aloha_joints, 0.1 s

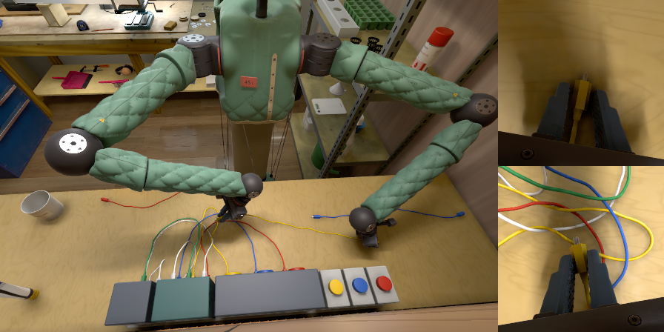R joints 96 31 -124 126 -113 97 -12, 580 -166 1057, 20 -54 -81, -93 -36 0, 15. L joints 91 57 -125 112 -129 84 -37, 680 457 977, 15 55 -82, 97 -25 1, 25. Torso joints 891. Base. Camera 928 -90 1909, -57 4 -82, 5 100 2
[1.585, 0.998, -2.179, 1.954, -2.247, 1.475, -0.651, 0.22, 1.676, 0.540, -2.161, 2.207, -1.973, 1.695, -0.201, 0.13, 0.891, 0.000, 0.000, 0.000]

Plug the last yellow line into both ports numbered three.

[1.583, 0.994, -2.181, 1.953, -2.250, 1.480, -0.649, 0.00, 1.676, 0.540, -2.161, 2.207, -1.972, 1.695, -0.202, 0.00, 0.891, 0.000, 0.000, 0.000]
